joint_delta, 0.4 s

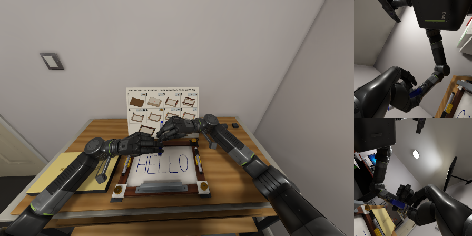R joints 56 28 -42 83 143 -69 -95, 472 -2 194, -1 89 -45, -39 41 82, 6, tips 16 35 124, 24 57 126, 6 57 125, -10 43 56, -22 42 51. L joints 44 34 -38 98 141 -60 -104, 431 12 177, 14 -91 -38, 45 40 -80, 28, tips 15 -25 124, 24 -67 125, 6 -68 125, -10 -41 63, -22 -40 56. Torso joints 230. Base. Head -8 30. Camera 134 -13 534, 80 -12 -58, -14 -99 1

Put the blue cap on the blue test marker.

R501500500501500500501494t502512497i498491497m499495497r500500500l500500500 L487568536530521495539499t500499500i500500500m500501500r500500502l500500503 B500500500 E500500
